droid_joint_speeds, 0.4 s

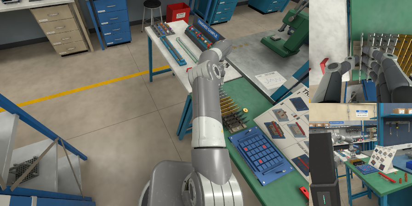R joints -5 75 -49 48 13 94 98, 747 -178 53, -15 -7 -99, -88 -44 16, 5, tips 0 -15 176, 30 13 178, 0 13 178, -30 13 178. Torso joints 816. Base. Camera 13 163 816, 58 5 -81, 9 -100 0

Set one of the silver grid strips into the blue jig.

[0.00, 0.00, 0.00, 0.00, 0.00, 0.00, 0.00, 1.00, 0.000, 0.011, 0.002, 0.000, -0.013, 0.001, 0.000, -0.011, 0.001, 0.000, -0.013, 0.001, 0.000, 0.000, 0.000, 0.000]
